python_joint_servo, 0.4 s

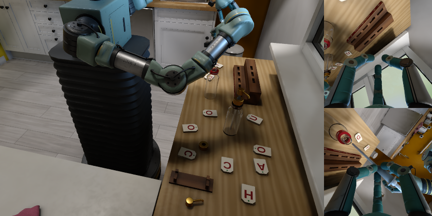R joints 72 10 -40 76 -116 108 103, 533 82 316, -20 81 -56, -13 54 83, 13, tips 0 -10 145, 15 7 147, -14 7 147. L joints 109 47 -89 107 -137 103 108, 589 250 340, 57 4 -82, 13 98 13, 21, tips 0 19 147, 16 -9 146, -16 -9 146. Torso joints 363. Base. Camera 513 -875 701, -19 74 -64, 97 24 0
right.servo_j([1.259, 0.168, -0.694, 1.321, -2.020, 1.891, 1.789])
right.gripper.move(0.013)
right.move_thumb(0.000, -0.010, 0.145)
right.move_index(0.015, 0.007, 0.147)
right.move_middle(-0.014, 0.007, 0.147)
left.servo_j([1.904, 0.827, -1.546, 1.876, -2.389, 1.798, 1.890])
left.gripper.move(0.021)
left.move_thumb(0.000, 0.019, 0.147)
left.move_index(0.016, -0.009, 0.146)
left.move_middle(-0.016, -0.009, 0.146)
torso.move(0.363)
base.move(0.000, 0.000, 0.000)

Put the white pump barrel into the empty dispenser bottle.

right.servo_j([1.169, 0.188, -0.727, 1.340, -2.033, 1.838, 1.747])
right.gripper.move(0.000)
right.move_thumb(0.000, -0.009, 0.143)
right.move_index(0.005, 0.004, 0.142)
right.move_middle(-0.004, 0.004, 0.142)
left.servo_j([1.913, 0.788, -1.541, 1.889, -2.376, 1.837, 1.922])
left.move_middle(-0.017, -0.009, 0.146)
